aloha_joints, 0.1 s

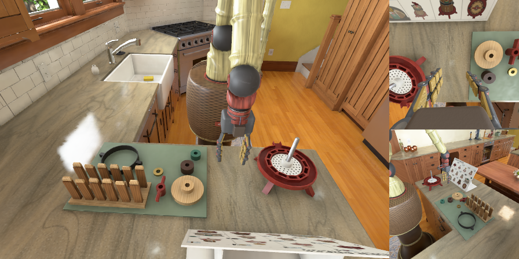R joints 1 15 29 105 1 30 -2, 548 -5 162, 0 1 -100, 0 -100 -1, 66. Torso joints 413. Base. Camera 1028 -127 653, -79 -1 -62, -2 100 1
[0.009, 0.263, 0.512, 1.825, 0.019, 0.522, -0.030, 0.50, 0.413, 0.000, 0.000, 0.000]

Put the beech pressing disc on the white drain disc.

[0.118, 0.343, 0.531, 1.765, 0.001, 0.478, -0.124, 0.50, 0.413, 0.000, 0.000, 0.000]
